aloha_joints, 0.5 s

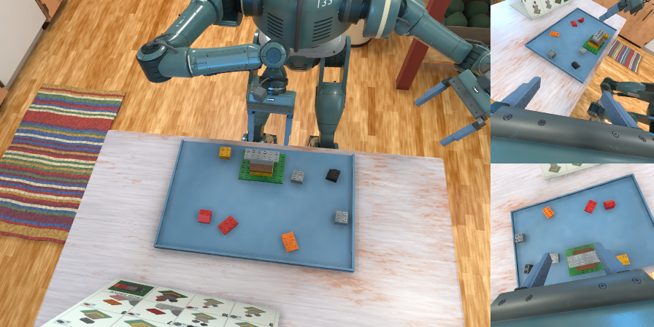R joints 92 23 -78 117 -118 101 88, 456 -35 937, 57 0 -82, 0 -100 0, 78. L joints 12 60 28 111 -70 100 -35, 380 348 978, 33 -69 -64, -90 -44 1, 110. Torso joints 263. Base. Camera 974 49 1735, -48 -14 -87, -18 98 -6
[0.210, 1.055, 0.489, 1.938, -1.217, 1.738, -0.618, 1.00, 1.604, 0.397, -1.370, 2.042, -2.067, 1.762, 1.542, 0.71, 0.263, 0.000, 0.000, 0.000]

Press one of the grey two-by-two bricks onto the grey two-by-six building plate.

[0.211, 1.055, 0.488, 1.939, -1.217, 1.738, -0.618, 1.00, 1.662, 0.121, -1.555, 1.833, -2.170, 1.719, 1.740, 0.43, 0.263, 0.000, 0.000, 0.000]
